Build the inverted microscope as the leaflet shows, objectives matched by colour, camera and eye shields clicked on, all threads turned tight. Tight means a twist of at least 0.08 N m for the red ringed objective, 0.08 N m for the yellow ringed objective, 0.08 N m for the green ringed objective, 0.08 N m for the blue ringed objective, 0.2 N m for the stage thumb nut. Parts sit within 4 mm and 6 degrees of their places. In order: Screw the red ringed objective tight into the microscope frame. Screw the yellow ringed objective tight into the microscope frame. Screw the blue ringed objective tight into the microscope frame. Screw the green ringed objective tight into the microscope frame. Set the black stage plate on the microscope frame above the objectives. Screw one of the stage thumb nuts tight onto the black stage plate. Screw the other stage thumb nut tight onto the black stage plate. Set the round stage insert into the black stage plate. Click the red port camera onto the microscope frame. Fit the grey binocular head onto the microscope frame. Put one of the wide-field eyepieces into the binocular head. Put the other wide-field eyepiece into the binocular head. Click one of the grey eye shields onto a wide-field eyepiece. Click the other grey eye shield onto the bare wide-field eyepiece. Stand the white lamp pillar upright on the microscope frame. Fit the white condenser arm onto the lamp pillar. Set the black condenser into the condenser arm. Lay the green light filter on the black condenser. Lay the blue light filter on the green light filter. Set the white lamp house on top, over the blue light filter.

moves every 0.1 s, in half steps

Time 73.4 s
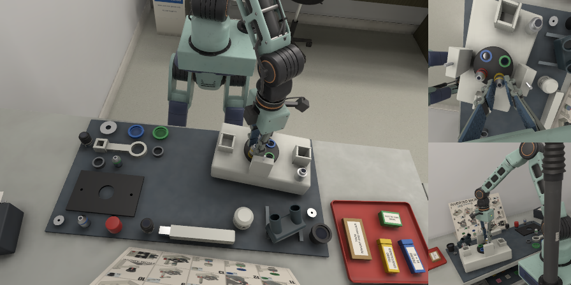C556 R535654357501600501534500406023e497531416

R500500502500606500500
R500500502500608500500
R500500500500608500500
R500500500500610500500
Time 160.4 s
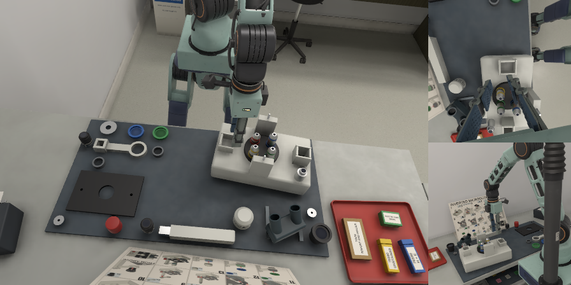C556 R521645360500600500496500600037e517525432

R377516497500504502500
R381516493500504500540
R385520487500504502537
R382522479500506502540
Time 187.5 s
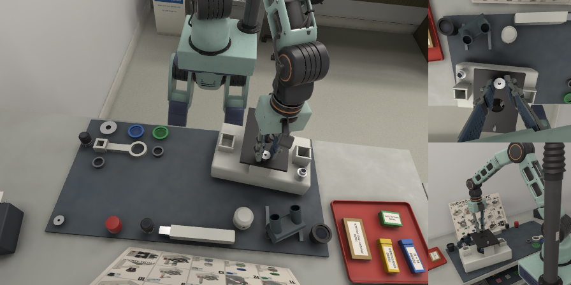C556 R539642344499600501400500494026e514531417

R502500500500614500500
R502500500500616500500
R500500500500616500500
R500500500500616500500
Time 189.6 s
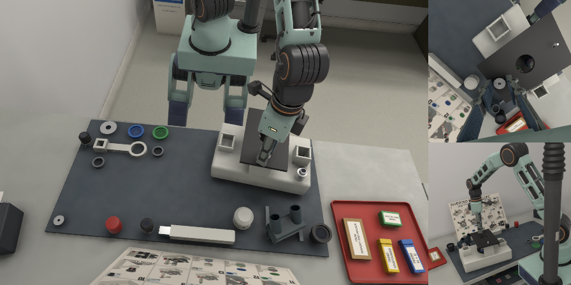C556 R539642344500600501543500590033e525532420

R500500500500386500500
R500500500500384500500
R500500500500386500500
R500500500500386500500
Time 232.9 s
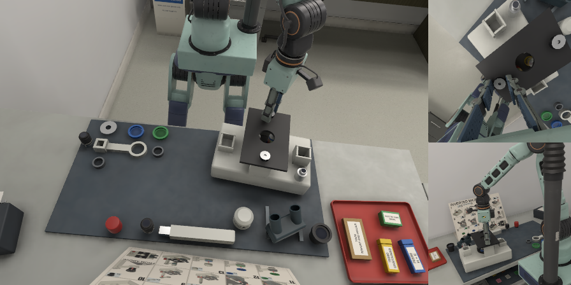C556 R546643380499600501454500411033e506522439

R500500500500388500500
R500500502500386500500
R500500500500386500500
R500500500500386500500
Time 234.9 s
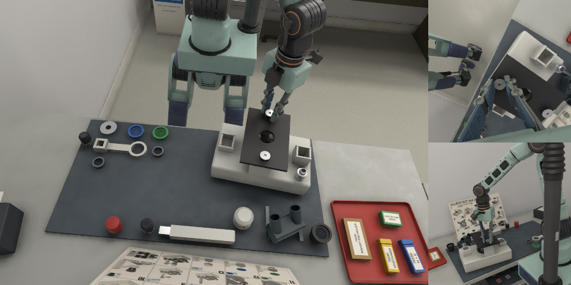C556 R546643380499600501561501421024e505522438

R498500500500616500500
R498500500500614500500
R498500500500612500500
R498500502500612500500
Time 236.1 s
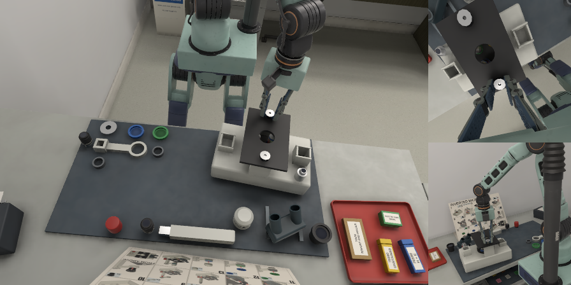C556 R546643379500600501412499548024e509522440

R500500502500612500500
R500500502500614500500
R500502502500616500500
R500502502500612500500
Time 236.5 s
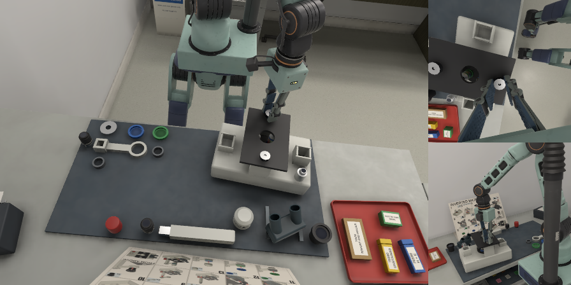C556 R545643380500600501479499598024e509522441

R500502502500614500500
R500502502500606500500
R500502500500568500500
hold
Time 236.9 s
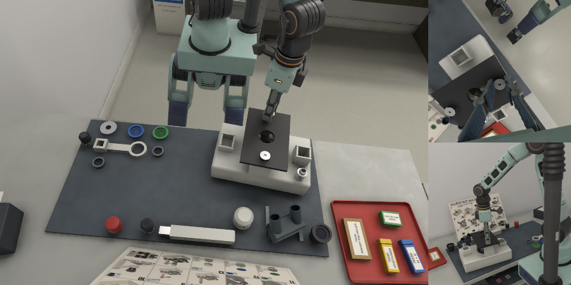C556 R545643380500600501546500589024e510522441

hold
hold
R500500500500500500510
R500500500500500500509
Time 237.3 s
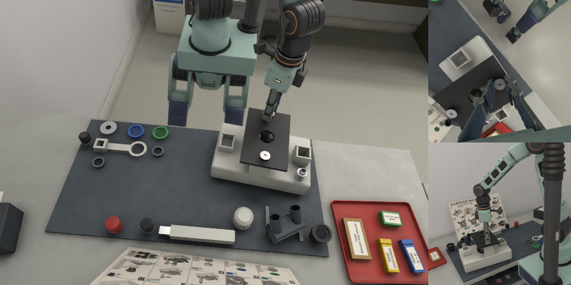C556 R545643380500600501550500586026e510522441

hold
R502500500
R502500500500474500500
R500500500500428500500
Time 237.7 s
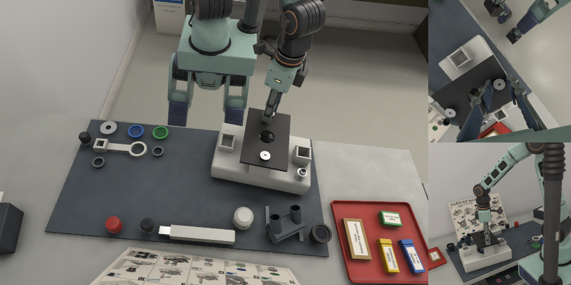C556 R546643380500600501543500590034e510522441

R500500500500396500500
R500500500500386500500
R500500500500384500500
R498500498500386500500
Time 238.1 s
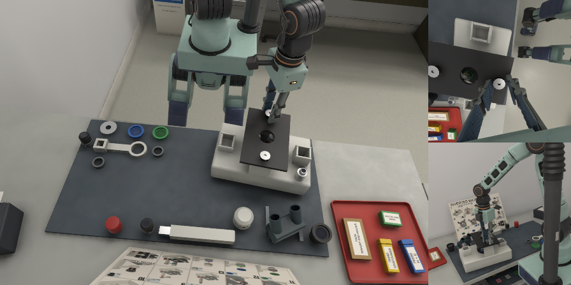C556 R546643380500600501464499593033e509522441

R500500500500384500500
R500500500500388500500
R500500500500388500500
R500500500500386500500
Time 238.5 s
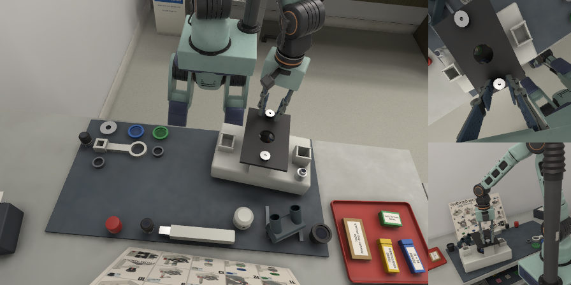C556 R546643380500600501405500531033e509522441

R500500500500388502500
R500500500500388502500e491502491
R500500500500386500500
R498500500502384500500
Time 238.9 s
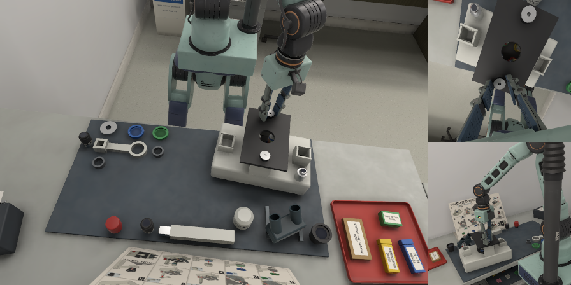C556 R546643380499600501415500448034e507522439

R500500500500386500500
R502500500500386500500
R500500500500388500500
R500500500500388500500
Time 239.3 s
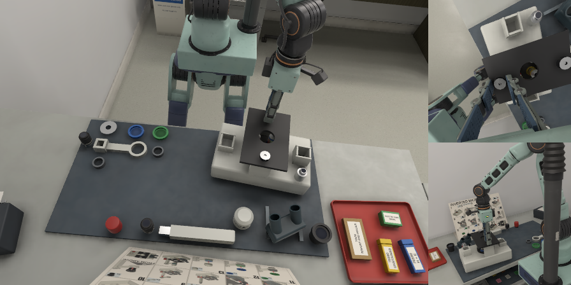C556 R546643380499600501485501401033e506522439

R500500500500386500500
R500500500500386500500
R500500500500386500500
R500500500500386500500
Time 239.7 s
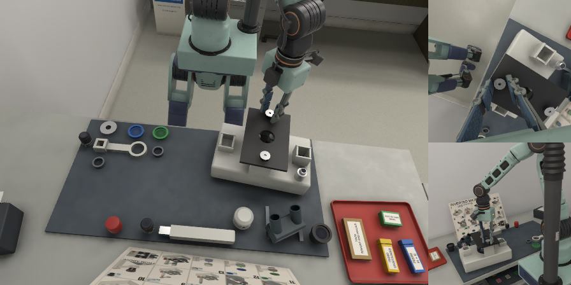C556 R546643380499600501557501418033e504522438

R500502500500386500500
R500502500500388500500
R500500500500412500486
R500498500500456500500
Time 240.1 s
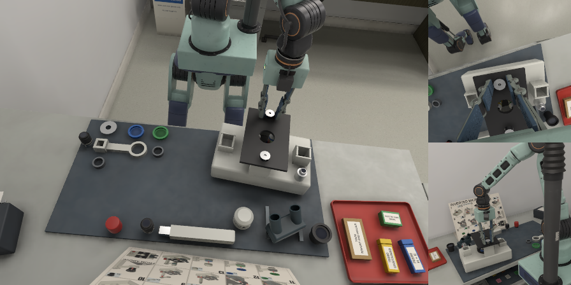C556 R546643380500600501600501494033e503523437

hold
R500500500
hold
R500500500500500500492
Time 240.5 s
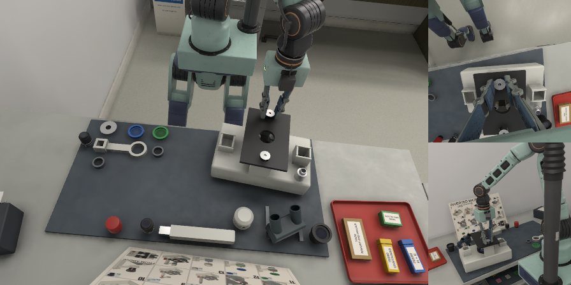C556 R546643380500600501600500499026e503523437

R500500500500526500500
R500500500500572500500
R500500500500604500500
R500500500500614500500
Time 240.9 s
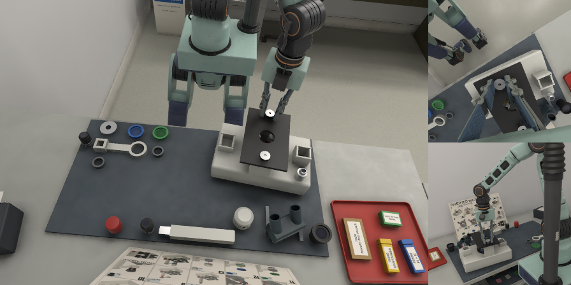C556 R546643380500600501589501454025e504522437

R500500500500614500500
R498500500500614500500
R498500500500612500500
R498500500500614500500
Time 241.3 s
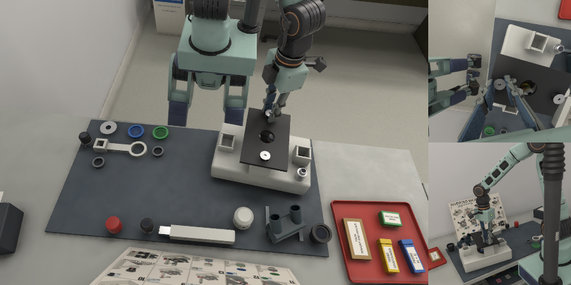C556 R546643380500600501523501403025e506522438

R498500500500616500500
R498500502500614502500
R498500502500614502500
R498500502500612500500
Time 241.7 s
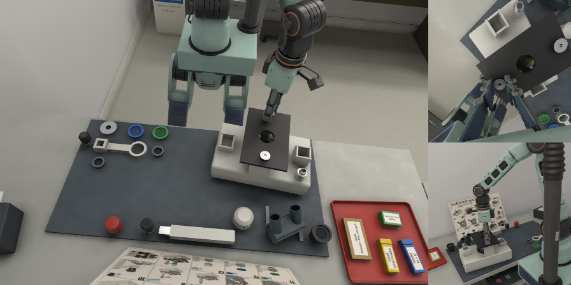C556 R546643380499600501440500420025e507522439

R498500502500616500500
R498500502500612500500
R498500502500612500500
R500500502500614500500
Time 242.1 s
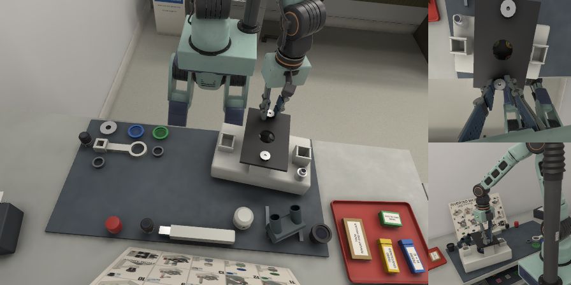C556 R546643380499600501400499494025e508522440

R500500502500616500500
R500500502500612500500
R500500502500614500500
R500500502500614498500
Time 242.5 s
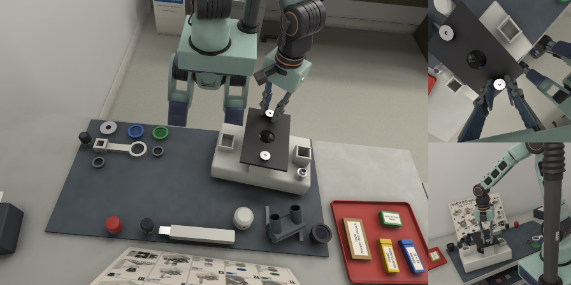C556 R546643380499600501431499572025e509522440

R500500502500616498500
R500500502500614500500
R500500502500612500500
R500500502500614500500
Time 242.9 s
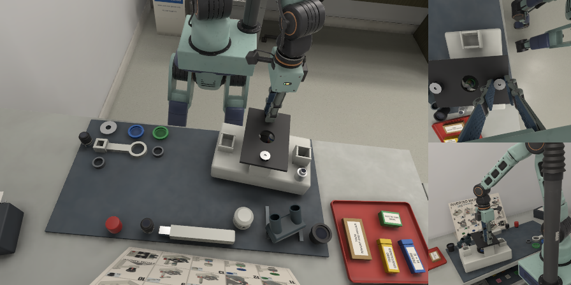C556 R546643380500600501500499600025e510522441

R500500500500588500500
R500500500500542500500
hold
hold
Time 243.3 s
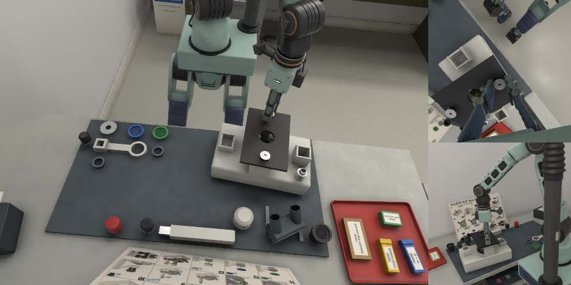C556 R546643380500600501549500587025e510522441

R500500500500500500510
R500500500500500500507
hold
hold
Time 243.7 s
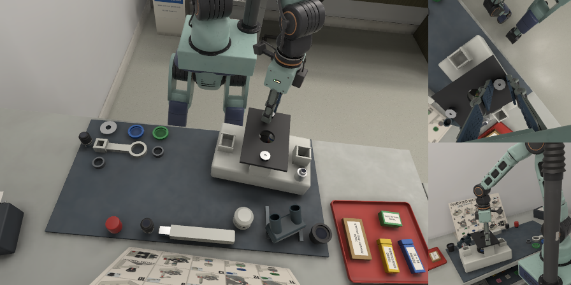C556 R546643380500600501549500587033e510522441

R500500500500492500500
R500500500500452500500
R500500500500408500500
R500500500500388500500
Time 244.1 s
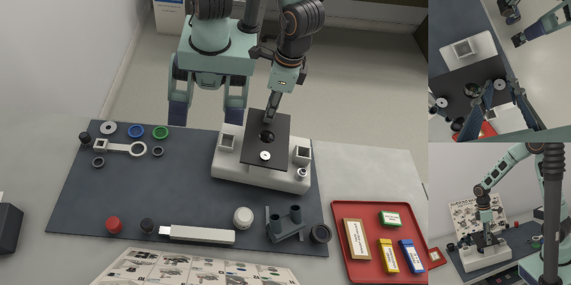C556 R545643380500600501526499597033e510522441

R500500500500386500500
R500500500500388500500
R500500500500386500500
R500500500500384500500
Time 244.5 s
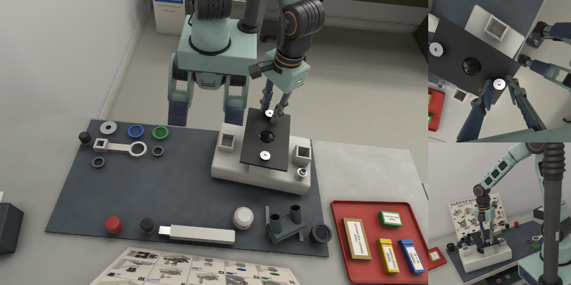C556 R546643380500600501434499575033e509522441

R500500500500388500500
R500500500500384500500e491502491
R500500500500386500500
R500500500500386500500
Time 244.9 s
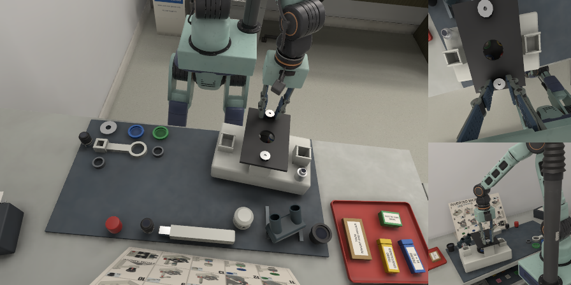C556 R546643380500600501401500510033e508522440

R500500500500384502500
R500500500500386502500
R500500500500386500500
R500500500500384500500
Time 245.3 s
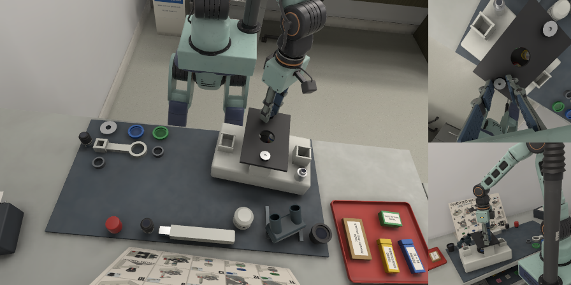C556 R546643380499600501428500430033e507522439

R500500500500386500500
R500500500500384500500
R500500500500386500500
R500500500500388500500
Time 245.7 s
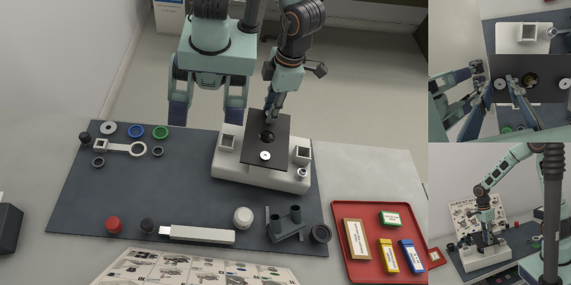C556 R546643380499600500517500401033e506522439

R500500500500386500500
R500500500500386500500
R500500500500384500500
R500500500500388500500e485502489
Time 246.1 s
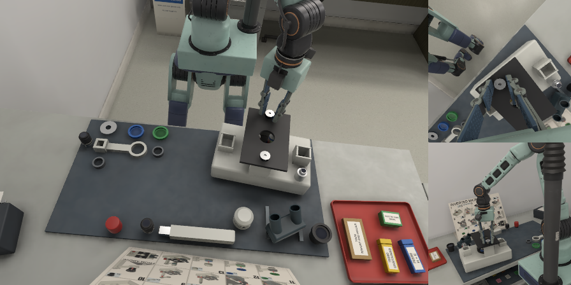C556 R546643380500600500587500450033e504522438

R500502500500396500487
R498500498500434500500
R500500500500476500500
hold
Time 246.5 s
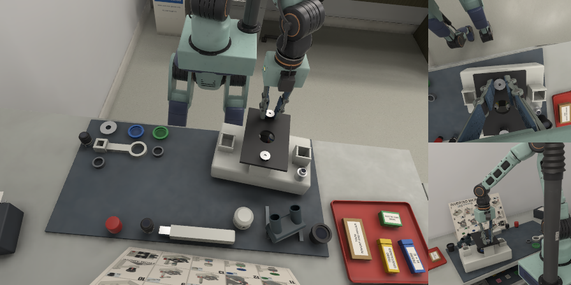C556 R546644380500600501600500499025e502523436

R500500500500508500500
R500500500500546500492
R500500500500588500500
R500500500500608500500
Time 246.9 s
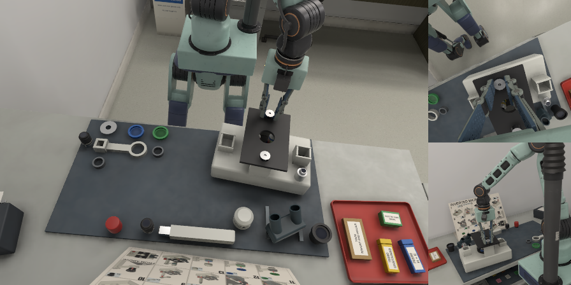C556 R546644380500600500593500464025e503522437

R500500500500610500500
R500500500500612500500
R500500500500610500500
R498500500500610500500
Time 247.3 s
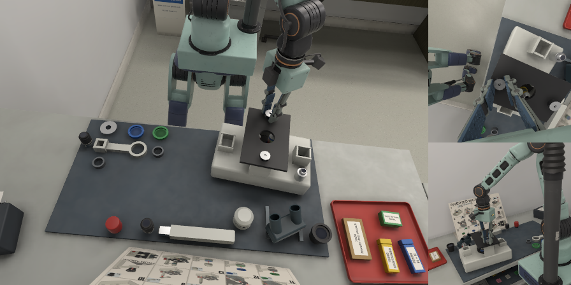C556 R546644380499600500536501407025e505522438

R498500500500612500500
R498500500500610500500
R498500500500612500500
R498500502500612500500
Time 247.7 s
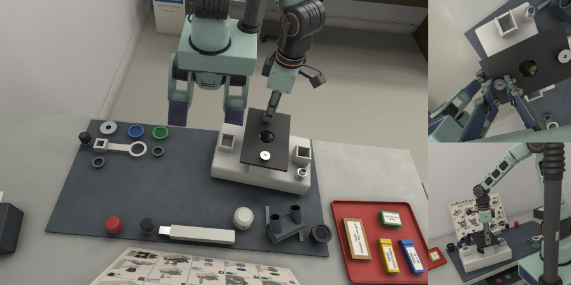C556 R546644380499600501454500411025e507522439

R498500502500610500500
R498500502500610500500
R500500502500610500500
R500500502500612500500
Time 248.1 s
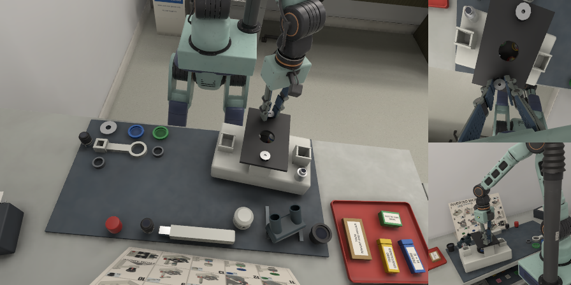C556 R546644380499600501406500465025e508522439

R500500502500610500500
R500500502500608500500
R500500502500612500500
R500500502500610498500
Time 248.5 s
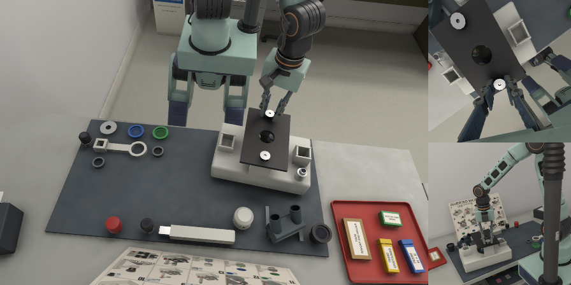C556 R546644380499600501417499555025e509522440

R500500502500612498500
R500500502500608500500
R500500500500604500500
R498500500500584500504
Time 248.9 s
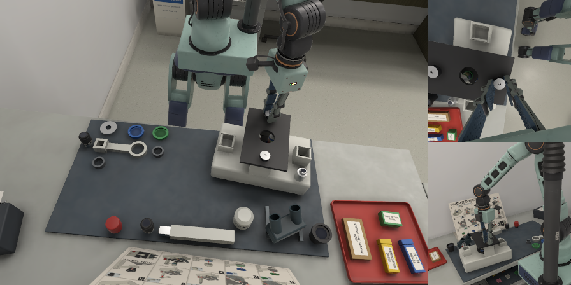C556 R546644380500600500484499599024e510522440

R498500500500566500500
R498500500500556500500
R500500500500478500500
hold
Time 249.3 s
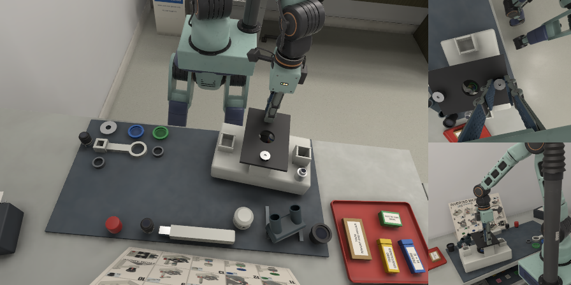C556 R546644380500600501506499600025e510522441

hold
hold
hold
R500500500500520500500
R500500500500540500500
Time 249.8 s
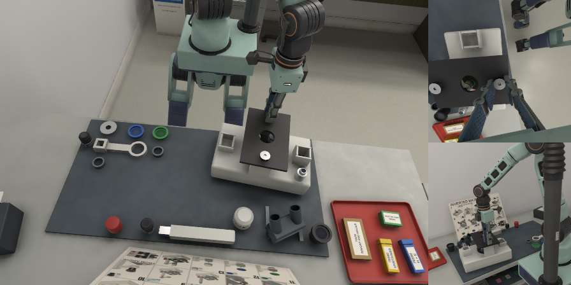C556 R546644380500600501505500600024e510522441

R500500500500532500500
hold
hold
R500500500500504500510
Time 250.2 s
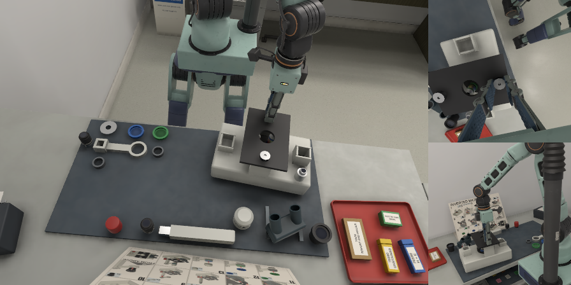C556 R546644380500600500517500598024e510522441

R500500500500504500509
hold
R500500500500500500500
hold
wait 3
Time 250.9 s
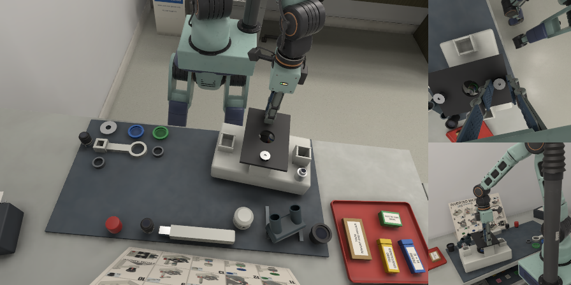C556 R546644380500600500519500598034e510522441

Re511500507
hold
Re513500507
hold
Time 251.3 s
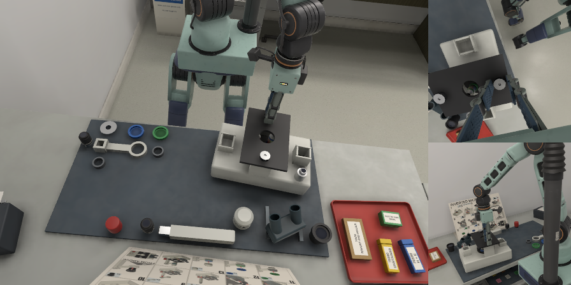C556 R546644380500600500519500598034e512522442

Re513500507
hold
Re515500507
hold
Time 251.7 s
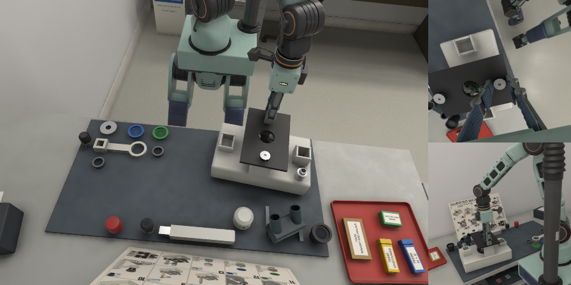C556 R546644380500600500519500598034e515522443

R500496500e511500509
R496476500
R490458503500502500500
R458462503500508500500
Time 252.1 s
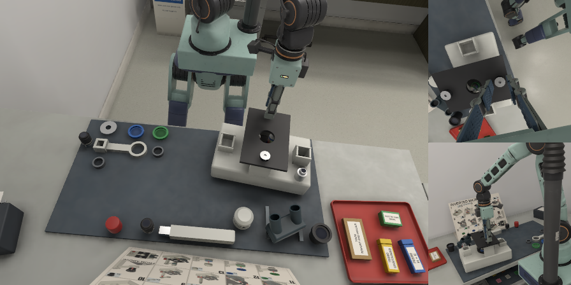C556 R544638380500600500520500598034e513521447

R424478506500514500500
R396494508500520500500
R380504509500526500500
R376512510500530500500
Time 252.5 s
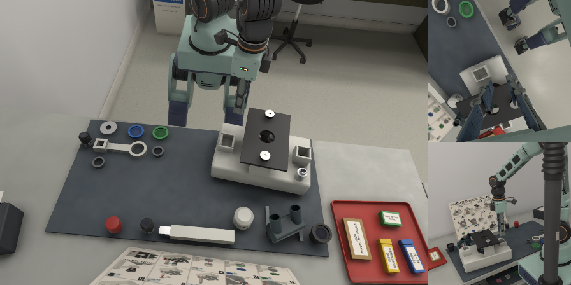C556 R521637382501600500536500593034e504520453

R374516510502534502513
R376518510500536502500
R378520509500536502524
R379522511500538502500
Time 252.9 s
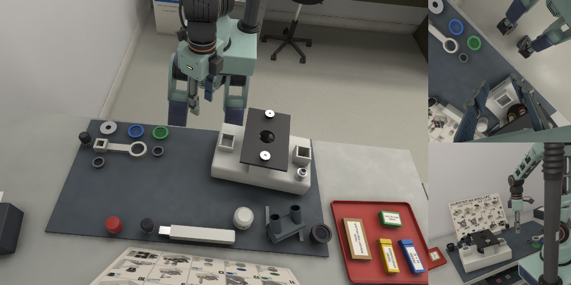C556 R494641384502600500560499580058e499520456

R376524510500540504515
R380526509502538504500
R380526507500538502509
R380528507500538502500e514512427
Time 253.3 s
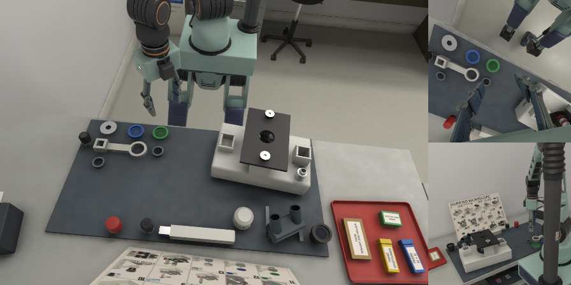C556 R467646387502600500581498558073e501520447

R378528509500538504500e509518411
R380530507500534504500
R378534509500532502500
R378538509500530502500
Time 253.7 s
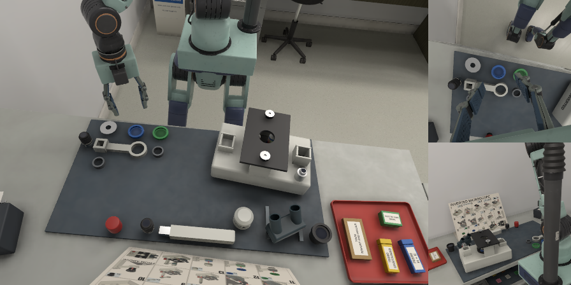C556 R441653389502600501594498535073e499526426

R386540509500528502500
R404546507500522502500
R422550506500516502500
R458544501498508502500
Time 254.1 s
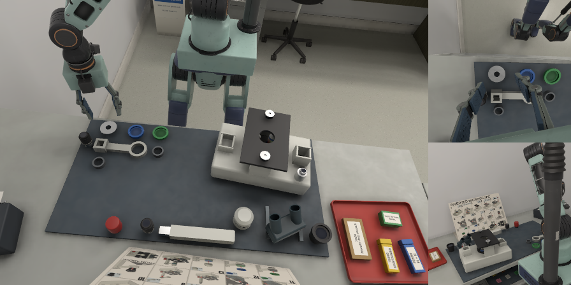C556 R423662391502600501598498521073e487536410

R486536501498504502500
R500522500
hold
hold
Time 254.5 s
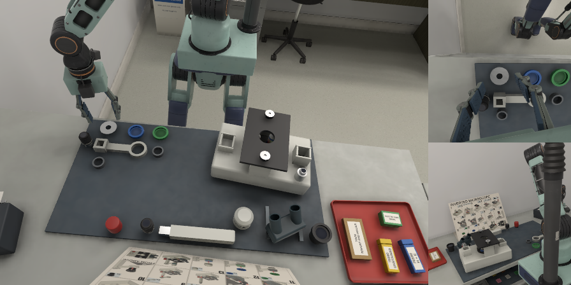C556 R421667391501600501598499519073e484539407

hold
R500516500
R500532500
R500542500
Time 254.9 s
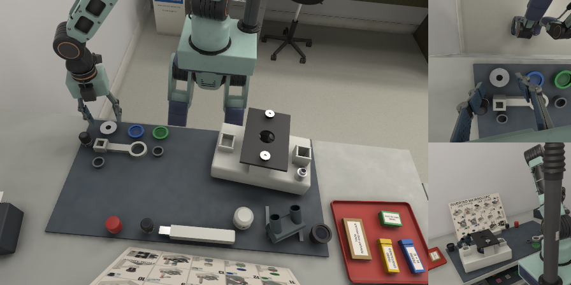C556 R421672391501600501598499519073e482540406

R500544500
R500538500
R500526500
R500512500
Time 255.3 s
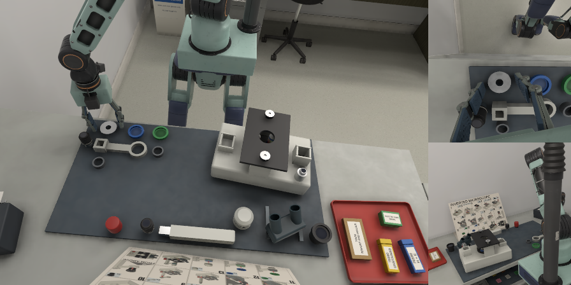C556 R421679391501600501598499519073e479544403

R500504500
hold
hold
R500500500500500502477
hold
